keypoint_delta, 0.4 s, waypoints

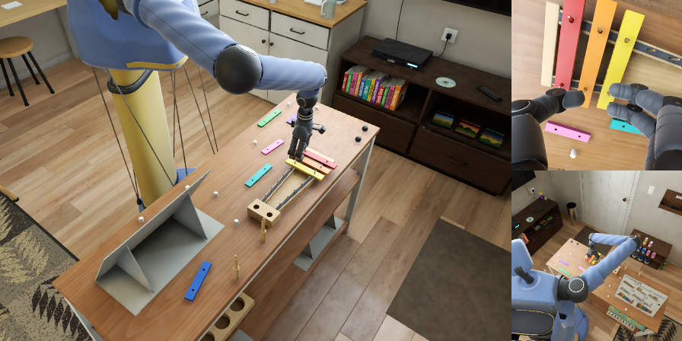R 189 1049 1179, 0 100 -1, -45 -1 -90, 31, tips 0 -28 158, 15 26 160, -15 26 160. Base. Camera 1131, 0 70 72, 100 -1 0

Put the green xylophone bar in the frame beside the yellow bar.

R463501613479500509523500490t500500500i500500500m500500500 B500500500
